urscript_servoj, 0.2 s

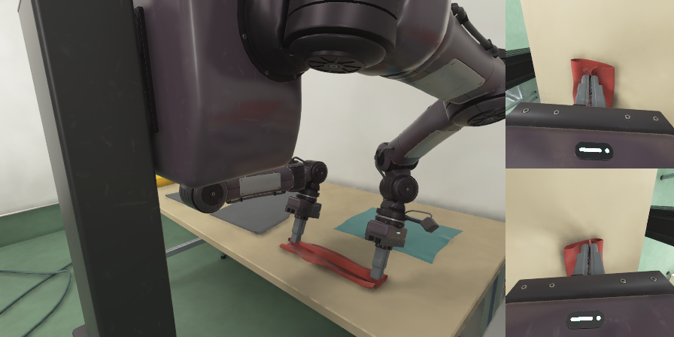R joints 75 11 -116 63 -72 18 52, 422 -95 28, -39 0 -92, -92 0 39, 2. L joints 10 -5 -3 80 -8 -113 -77, 422 160 26, -39 0 -92, 92 0 -39, 2. Torso joints 830. Base. Camera -191 -405 455, 61 75 -24, 77 -64 -5
servoj([1.3107, 0.1999, -2.0191, 1.0957, -1.2565, 0.3105, 0.9142]) # right
rq_move(250) # right
servoj([0.1752, -0.0943, -0.0499, 1.3884, -0.1393, -1.9714, -1.3449]) # left
rq_move(250) # left
set_torso([0.830])
set_base([0.000, 0.000, 0.0000])

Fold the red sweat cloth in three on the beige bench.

servoj([1.3118, 0.2125, -2.0140, 1.1209, -1.2570, 0.2997, 0.9254]) # right
rq_move(218) # right
servoj([0.1616, -0.0946, -0.0505, 1.4098, -0.1409, -1.9800, -1.3440]) # left
rq_move(218) # left
set_base([0.000, 0.000, 0.0002])
